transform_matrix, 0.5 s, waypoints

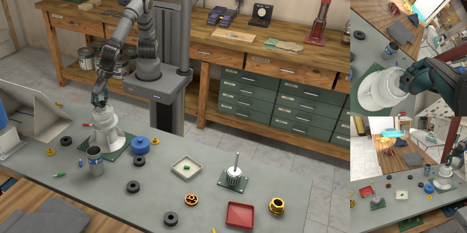R 500 25 227, -9 2 -100, 97 -20 -10, 21, tips 13 23 104, 20 57 105, 4 57 105. Base. Camera 1407 797 1014, -73 -34 -60, -44 90 2
matrix: 0.206 0.974 -0.093 0.500 0.979 -0.205 0.023 0.025 0.003 -0.095 -0.995 0.227; gripper: 0.021; thumb: 0.013 0.023 0.104; index: 0.020 0.057 0.105; middle: 0.004 0.057 0.105
base: 0.000 0.000 0.000

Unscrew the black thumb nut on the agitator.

matrix: -0.776 0.628 -0.057 0.501 0.631 0.773 -0.072 0.024 -0.001 -0.092 -0.996 0.227; gripper: 0.007; thumb: 0.014 0.043 0.097; index: 0.018 0.047 0.103; middle: 0.004 0.048 0.101
